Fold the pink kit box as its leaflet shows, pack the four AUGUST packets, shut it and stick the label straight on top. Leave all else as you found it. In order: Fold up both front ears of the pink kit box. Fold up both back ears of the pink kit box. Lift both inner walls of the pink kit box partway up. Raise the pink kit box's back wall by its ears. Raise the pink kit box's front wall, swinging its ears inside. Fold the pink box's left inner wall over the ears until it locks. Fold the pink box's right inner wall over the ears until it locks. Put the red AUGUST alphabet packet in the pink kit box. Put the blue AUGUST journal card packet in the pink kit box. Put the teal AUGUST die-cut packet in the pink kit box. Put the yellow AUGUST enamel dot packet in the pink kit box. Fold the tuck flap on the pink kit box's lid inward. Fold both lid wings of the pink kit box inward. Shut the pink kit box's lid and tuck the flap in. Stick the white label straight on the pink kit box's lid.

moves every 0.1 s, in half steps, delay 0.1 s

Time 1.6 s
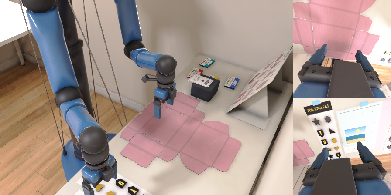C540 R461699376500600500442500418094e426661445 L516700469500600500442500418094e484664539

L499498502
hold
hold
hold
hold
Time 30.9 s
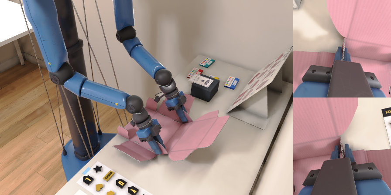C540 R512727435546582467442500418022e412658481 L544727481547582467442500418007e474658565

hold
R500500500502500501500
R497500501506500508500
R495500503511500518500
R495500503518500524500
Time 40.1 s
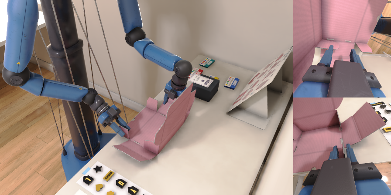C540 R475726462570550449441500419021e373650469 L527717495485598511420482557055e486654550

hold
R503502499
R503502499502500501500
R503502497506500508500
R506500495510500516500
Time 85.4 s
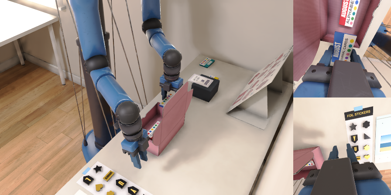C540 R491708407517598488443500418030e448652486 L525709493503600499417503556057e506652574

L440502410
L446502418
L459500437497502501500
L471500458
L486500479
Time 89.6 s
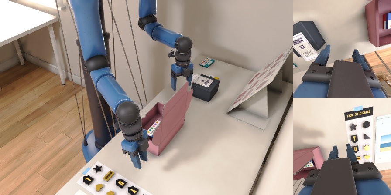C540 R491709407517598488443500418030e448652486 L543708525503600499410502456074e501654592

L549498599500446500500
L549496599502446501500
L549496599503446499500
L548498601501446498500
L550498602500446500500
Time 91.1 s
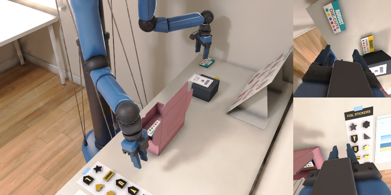C540 R491709407517598488443500418030e448652486 L582712602500600500541500409074e501654590

L550554553500448500500
L559532554502452501500
L551514545502462501500
L538504533500476500500
L519500519501488498500
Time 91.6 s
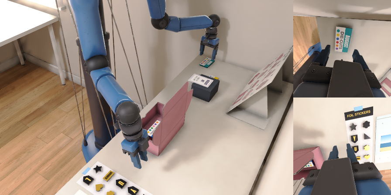C540 R491708407517598488443500418030e448652486 L595722616499600500575500434074e517652594

L505498506501496498500
hold
hold
L500510500500500500500
L500522500500498500494
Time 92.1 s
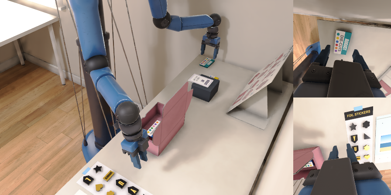C540 R491709407517598488443500418030e448652486 L596722617500600500577500437074e520652596

L500534500
L500540500500498500500
L500538500
L500532500
L498522499
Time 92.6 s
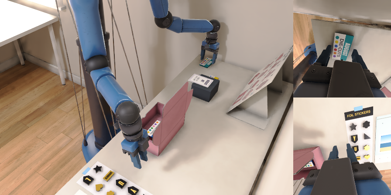C540 R491709407517598488443500418030e448652486 L596732617500600500578500438068e522651596

L498514499
L500508500
hold
hold
L499498502500500500485
hold
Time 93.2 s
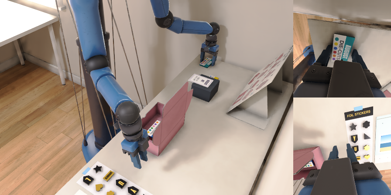C540 R491709407517598488443500418030e448652486 L596735617500600500578500438068e523651596

hold
hold
hold
hold
L500490500
L499478497
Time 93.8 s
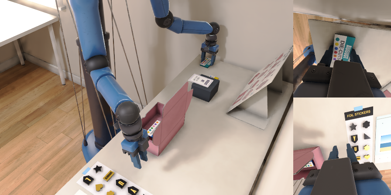C540 R491709407517598488443500418030e448652486 L596734617500600500578500438055e523651596

L492466491
L480458483
L462458467
L449462455
L447454450500498500500
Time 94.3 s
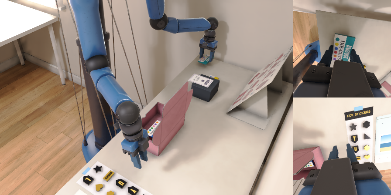C540 R491709407517598488443500418030e448652486 L590724612500600500578500438055e515653594

L452442452
L462432453
L469430451
L467448437498498499500
L460472420
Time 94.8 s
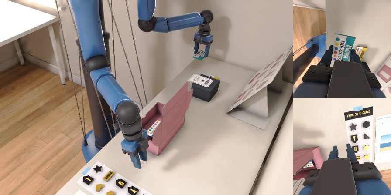C540 R491709407517598488443500418030e448652486 L579708598501600500579499439055e500654590

L455490408
L453500402
L454504400
L454506400
L454506400498498499500
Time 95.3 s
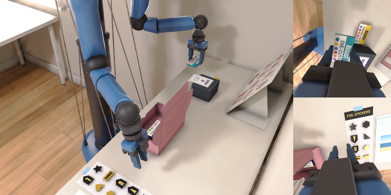C540 R491709407517598488443500418030e448652486 L566706573501600500579499439055e489653593

L452506399
L452504399
L454504400
L454504398497498501500
L454504398
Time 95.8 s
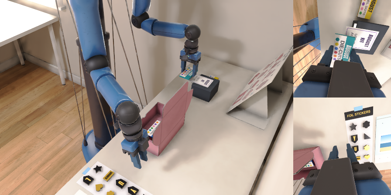C540 R491708407517598488443500418030e448652486 L553707546502600500580499440055e491653599

L454504398
L452504399498500499500
L452504399
L452504399498498499500
L450504398
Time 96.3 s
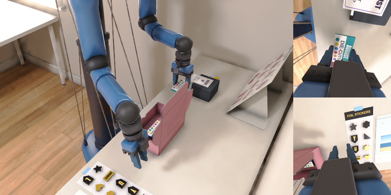C540 R491708407517598488443500418030e448652486 L540708519502600500581498441055e501654592

L448504400
L442504402497500501500
L439504406497498501500
L439504406
L439502406
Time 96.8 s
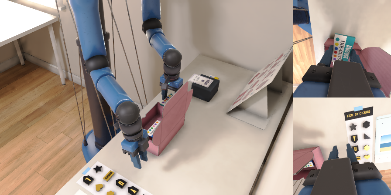C540 R491709407517598488443500418030e448652486 L525709493502600499581497442055e506652574

L440502410498500499500
L444502418
L457502436
L471500458
L487500481
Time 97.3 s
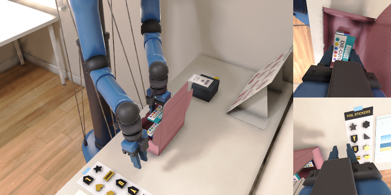C540 R491709407517598488443500418030e448652486 L510710472503600499581497442055e504646554

hold
hold
L500498500
L500502500500498500500
L500516500
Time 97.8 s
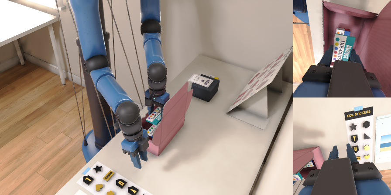C540 R491708407517598488443500418030e448652486 L509710471503600498582497442055e504645552

L500534500
L500552500
L499562502
L499558502
L498544499
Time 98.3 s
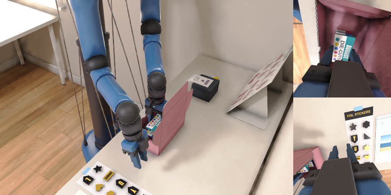C540 R491709407517598488443500418030e448652486 L509722471503600499582497443055e504644550

L498528499
L499516502498502499514
L500506500
L499502502500500500500
hold
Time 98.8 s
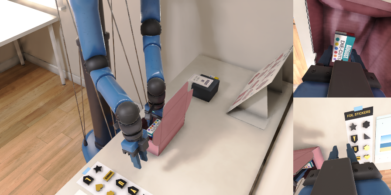C540 R491709407517598488443500418030e448652486 L509728471503600498581496442068e504643548

hold
hold
L500480500
L502458501
L506438506500506500500
L516428517498514499503
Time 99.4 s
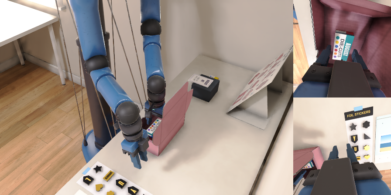C540 R491709407517598488443500418030e448652486 L509724471503600498582496442069e504644549

L532442537496528499500
L551464558495544496500
L565484573493558496500
L571494581493564496500
L574498584493566496500
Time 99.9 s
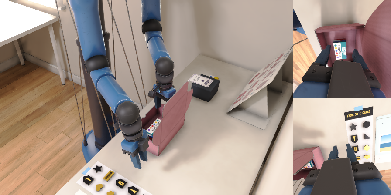C540 R491709407517598488443500418030e448652486 L520711482503600492559492419072e506650566

L574500584491568495500
L572500583491568495500
L571498583494566494500
L571498583494566494500
L572500583493568496500
